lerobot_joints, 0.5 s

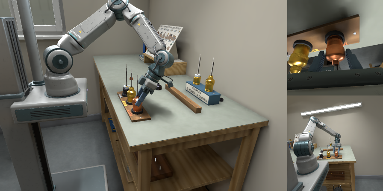R joints -18 50 -54 109 27 71 -42, 401 -159 71, -50 9 -86, -15 -99 -1, 52. Torso joints 551. Base. Camera 215 -931 432, 25 89 -39, 97 -26 2
{"j1.pos": -17.6, "j2.pos": 49.6, "j3.pos": -53.6, "j4.pos": 109.1, "j5.pos": 27.3, "j6.pos": 71.0, "j7.pos": -42.2, "grip.pos": 48, "t1.pos": 550.6, "forward.pos": 0.0, "left.pos": 0.0, "turn_left.pos": 0.0}

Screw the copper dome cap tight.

{"j1.pos": -22.8, "j2.pos": 48.2, "j3.pos": -52.9, "j4.pos": 112.2, "j5.pos": 20.8, "j6.pos": 62.4, "j7.pos": -53.5, "grip.pos": 29, "t1.pos": 550.7, "forward.pos": 0.0, "left.pos": 0.0, "turn_left.pos": 0.0}
